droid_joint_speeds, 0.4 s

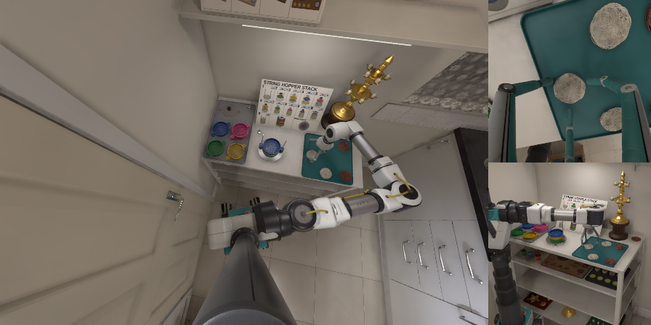R joints 88 94 -100 100 -93 77 -20, 373 -528 27, 0 0 -100, -90 -43 0, 81, tips 0 -47 200, 40 24 199, -41 24 199. Torso joints 380. Base. Camera 47 -21 1017, 33 -5 -94, -17 -99 -1

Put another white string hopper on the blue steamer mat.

[-0.04, -0.01, -0.02, -0.01, 0.00, -0.06, 0.00, 0.53, 0.000, 0.000, 0.000, 0.000, 0.000, 0.000, 0.000, 0.000, 0.000, 0.000, 0.000, 0.000, 0.000]
